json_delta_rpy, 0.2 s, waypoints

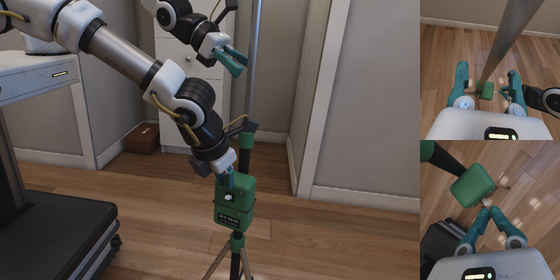R 659 -114 606, 27 33 -90, 76 -65 0, 0. L 670 -5 814, 83 -23 -50, -27 -96 0, 72. Camera 715 -583 904, -17 90 -41, 98 20 2

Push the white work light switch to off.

{"right": {"position": {"x": 3.0, "y": 8.7, "z": -13.4}, "rotation": {"roll": -0.2, "pitch": 0.1, "yaw": -0.3}}, "left": {"position": {"x": 17.3, "y": -6.3, "z": -10.3}, "rotation": {"roll": -0.1, "pitch": -0.2, "yaw": -0.4}, "grip": 0.44}}
